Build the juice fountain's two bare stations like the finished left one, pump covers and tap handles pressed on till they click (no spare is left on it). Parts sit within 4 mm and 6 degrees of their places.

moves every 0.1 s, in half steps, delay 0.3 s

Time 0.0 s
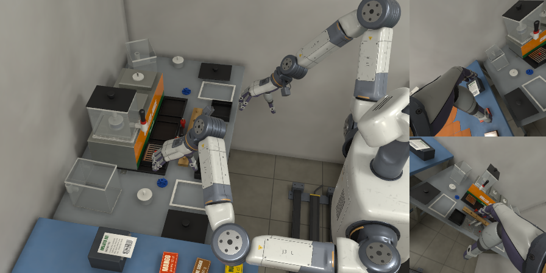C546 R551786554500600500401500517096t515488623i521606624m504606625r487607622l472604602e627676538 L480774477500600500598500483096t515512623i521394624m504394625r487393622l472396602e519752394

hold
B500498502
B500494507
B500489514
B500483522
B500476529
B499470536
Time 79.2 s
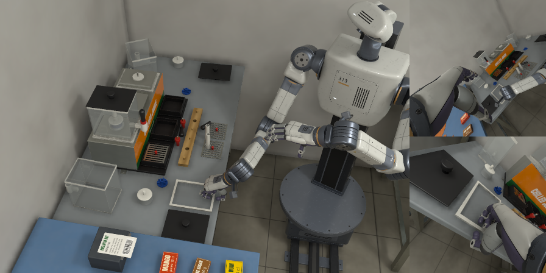C546 R512884521500600500401500517011t517529606i518565607m506543574r490540566l479539559e572852592 L567768494469593519580536452096t515512623i521394624m504394625r487393622l472396602e662782485

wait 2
Rt500505500i500495500
hold
Ri501495500
Ri500495500
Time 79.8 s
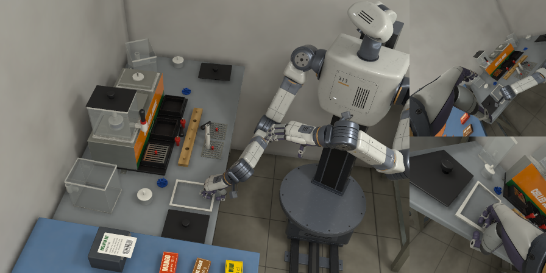C546 R512884521500600500401500517010t517529606i517565608m506543574r490540566l479539559e571852592 L567768494469593519580536452096t515512623i521394624m504394625r487393622l472396602e662782485

Rt500501500i500495500
Rt500497500i500495500
Rt500496500i500495500
Ri500496500
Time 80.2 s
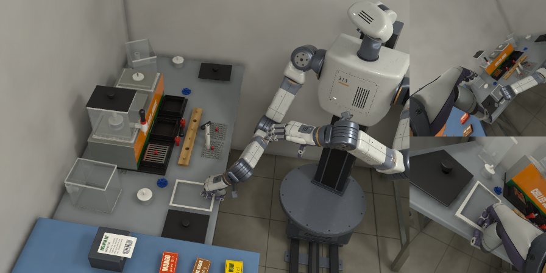C546 R512884522500600500401500517003t517533606i518560608m506543574r490540566l479539559e571852592 L567768494469593519580536452096t515512623i521394624m504394625r487393622l472396602e662782485

Ri500496500
Rt500503499i500499499
Rt501506498i501498498m500500498r500501498l500500498
Rt501508497i501496497m500500497r500500497
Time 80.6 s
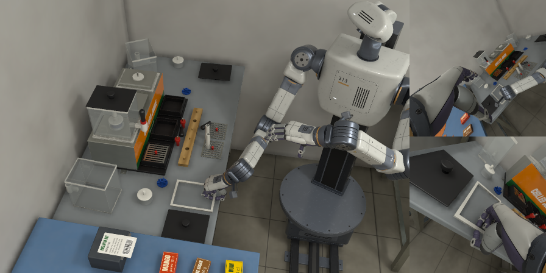C546 R512884522500600500401500517003t517530606i519554608m506543574r490540566l479539559e571852592 L567768494469593519580536452096t515512623i521394624m504394625r487393622l472396602e662782485

Rm500500497l501500497
Rt500505498i501494497m500500497r500500497
Ri501494498m500500497r500500497l501501498
Rm500500497l500500498
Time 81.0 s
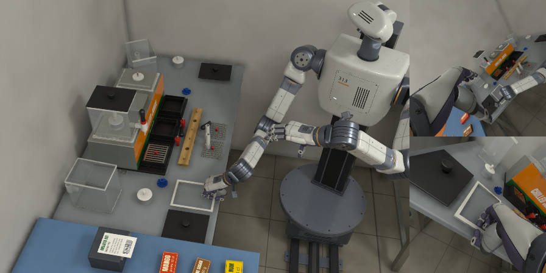C546 R512884521500600500401500517000t518534606i519554607m506543572r490540564l479540558e571852592 L567768494469593519580536452096t515512623i521394624m504394625r487393622l472396602e662782485

Ri501494497m500500497r500500497l500500498
R498502501501502502500
R498500501502504508500m500500497r500501497l500501498
R500498500502508513500
